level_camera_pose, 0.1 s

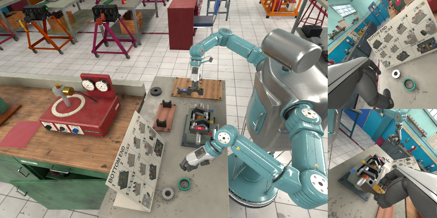R 139 736 920, 0 100 1, -28 1 -96, 15, tips 16 31 125, 24 62 126, 6 61 125. L 75 736 393, 0 100 0, 97 0 26, 31, tips 16 -15 108, 16 -79 109, 6 -44 74. Base. Camera 938, -5 70 71, 100 7 0
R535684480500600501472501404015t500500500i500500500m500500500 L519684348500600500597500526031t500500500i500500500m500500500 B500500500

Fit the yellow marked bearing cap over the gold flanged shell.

R536683465500600500475500403000t500515495i499491497m500493497
